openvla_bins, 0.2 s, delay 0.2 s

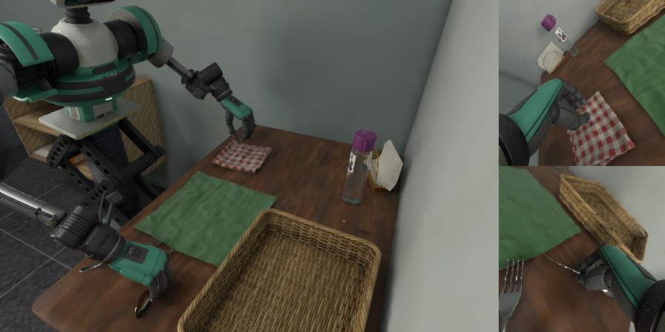R -201 254 663, 4 77 63, 100 2 -9, 0, tips 15 43 124, 21 53 126, 4 51 124, -13 48 121, -28 50 109. L -35 -98 1005, 2 83 56, -89 -24 40, 16, tips 15 -31 124, 21 -63 126, 4 -62 125, -13 -63 122, -27 -65 110. Base. Camera 589, -2 -83 -55

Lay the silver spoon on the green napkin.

129 110 125 128 128 128 0 128 124 130 129 130 129 128 128 128 128 129 129 128 127 128 128 128 128 128 128 128 42 128 128 128 128 128 128 128 128 128 128 128 128 128 128 128 128 128 128
